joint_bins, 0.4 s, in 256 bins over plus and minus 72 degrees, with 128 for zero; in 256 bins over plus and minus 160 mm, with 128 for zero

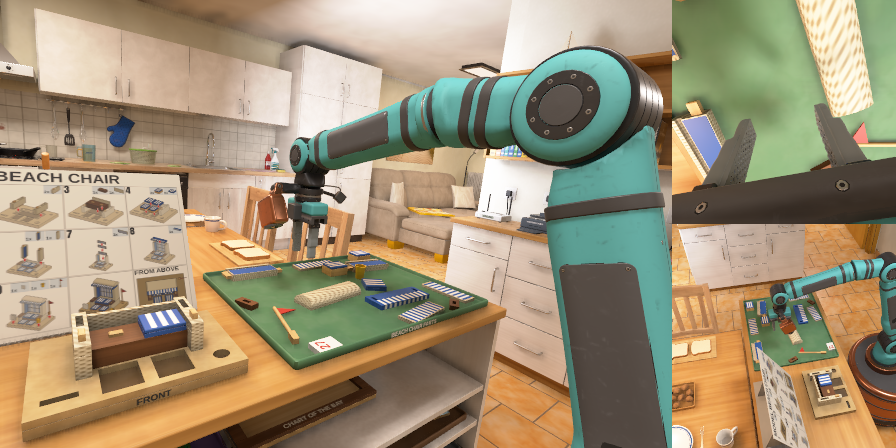R joints -24 12 90 1 77 -90, 715 294 908, 0 1 -100, -91 -41 0, 56. Base. Camera -127 427 1136, 95 -24 -18, -22 -97 9

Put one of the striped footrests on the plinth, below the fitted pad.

140 136 120 128 127 117 130 128 128 128
